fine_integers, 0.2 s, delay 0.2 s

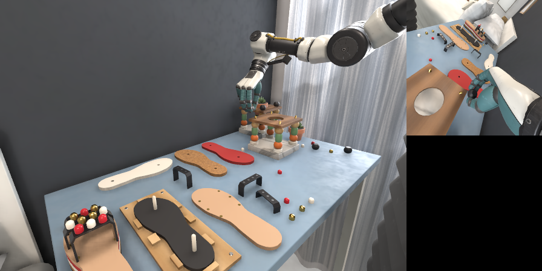R 548 -351 167, 0 0 -100, 20 98 0, 19, tips 15 27 124, 24 60 126, 7 61 125, -10 43 56, -22 42 51. Base. Camera 234 409 346, 55 -77 -33, -82 -57 -4
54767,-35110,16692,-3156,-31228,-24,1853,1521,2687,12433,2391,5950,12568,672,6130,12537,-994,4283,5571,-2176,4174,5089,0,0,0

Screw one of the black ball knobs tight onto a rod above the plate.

52946,-34965,16059,-3168,-31356,-193,377,1601,4180,12034,2248,5217,12338,591,5392,12260,-1006,4311,5552,-2124,4132,5115,1,3,-1
